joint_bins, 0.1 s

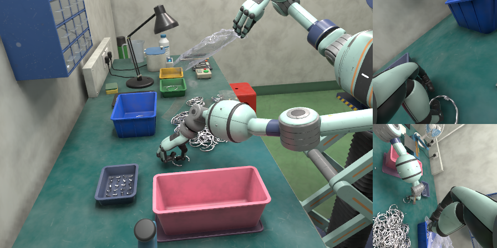R joints 142 62 -95 122 -80 79 -172, 436 -231 406, 33 -30 -89, 68 74 1, 0, tips 17 38 125, 20 51 126, 4 47 126, -13 47 122. L joints 79 -5 -92 45 50 -60 61, 714 -69 3, 0 0 -100, -100 1 0, 10, tips 17 -29 107, 17 -65 108, 6 -43 74, -10 -40 66. Torso joints 279. Camera 712 765 629, -6 -87 -49, -100 9 -4

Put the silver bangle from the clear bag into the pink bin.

128 128 128 128 128 128 128 0 128 128 128 128 128 128 128 128 128 128 128 128 127 127 128 126 128 129 128 27 128 128 128 128 128 128 128 128 128 128 128 128 128
